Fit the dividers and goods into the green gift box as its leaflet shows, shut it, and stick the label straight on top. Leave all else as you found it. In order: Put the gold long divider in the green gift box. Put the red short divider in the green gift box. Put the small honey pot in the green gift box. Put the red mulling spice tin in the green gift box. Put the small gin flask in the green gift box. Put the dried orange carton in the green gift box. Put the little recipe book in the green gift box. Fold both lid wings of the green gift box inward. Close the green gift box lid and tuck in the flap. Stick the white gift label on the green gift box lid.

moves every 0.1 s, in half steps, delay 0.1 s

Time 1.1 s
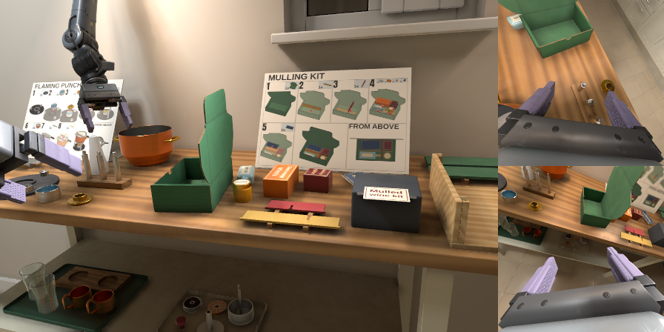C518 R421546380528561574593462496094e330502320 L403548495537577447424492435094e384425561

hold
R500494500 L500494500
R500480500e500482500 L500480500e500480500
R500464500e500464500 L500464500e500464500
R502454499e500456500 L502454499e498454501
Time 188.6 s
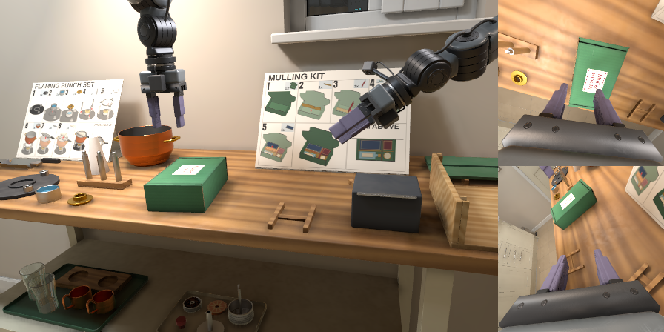C518 R543551444420559511540540583050e667478452 L447543470500600500598500482050e411444413

hold
L500500500
hold
hold
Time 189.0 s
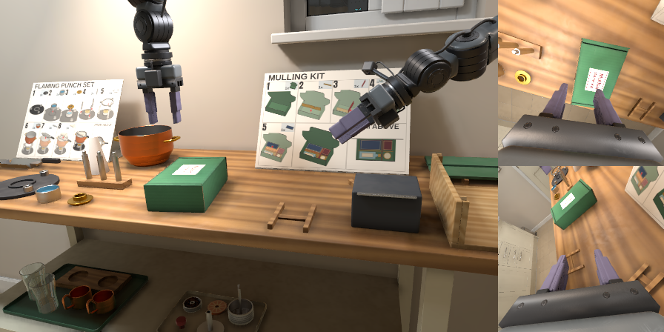C518 R543551444420559511540540583050e667478452 L446542470500600500598500482050e411444413

hold
hold
hold
hold
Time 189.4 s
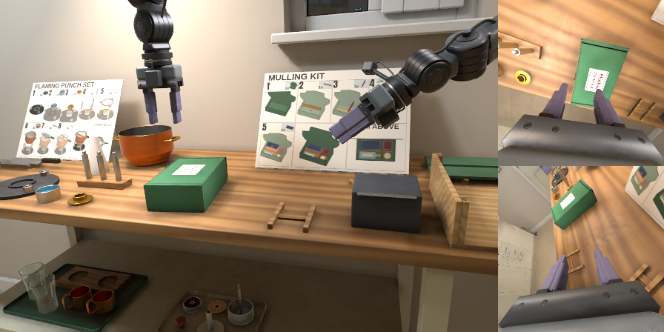C518 R543551444420559511540540583050e667478452 L446542470500600500598500482050e411444413

hold
hold
hold
hold
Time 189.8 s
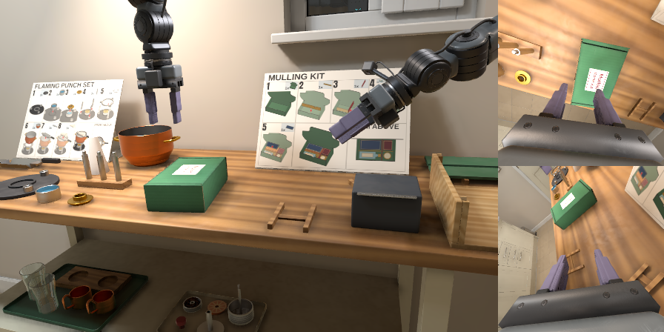C518 R543551444420559511540540583050e667478452 L446542470500600500598500482050e411444413

done
